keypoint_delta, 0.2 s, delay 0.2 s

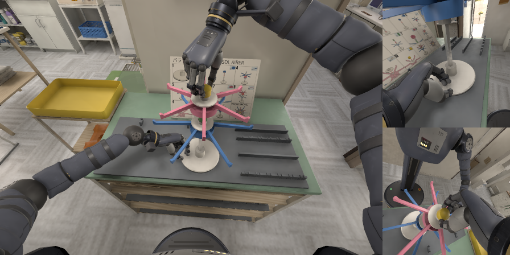R 35 261 345, 0 100 0, -65 0 -76, 26, tips 15 23 124, 24 65 125, 6 64 125, -9 40 63, -21 39 57. L -30 589 331, 45 85 -28, -74 18 -65, 13, tips 16 -31 124, 23 -59 125, 6 -60 125, -10 -41 61, -22 -40 55. Base. Head 0 51. Camera 629, 0 78 63, 100 0 0

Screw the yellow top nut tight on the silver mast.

R501501501499499470500499532t503521494i498489497m499490496r499500495l500500497 L501504500509498508489503491t500495498i500500499m500502500r500500500l500501500 B500500500
